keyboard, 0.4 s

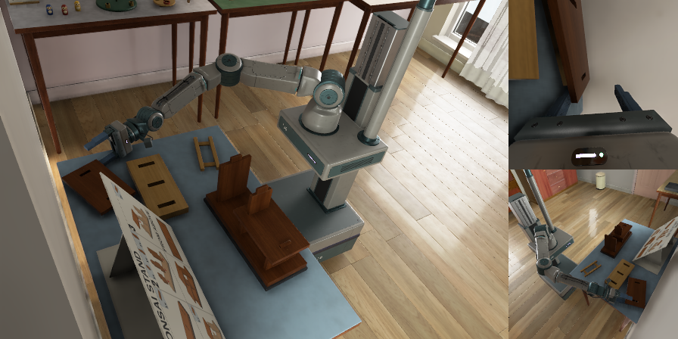R -373 887 913, -63 15 -76, -10 -99 -11, 80. Base. Camera 939, 9 69 72, 99 -14 0

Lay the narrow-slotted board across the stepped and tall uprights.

> d3 s7
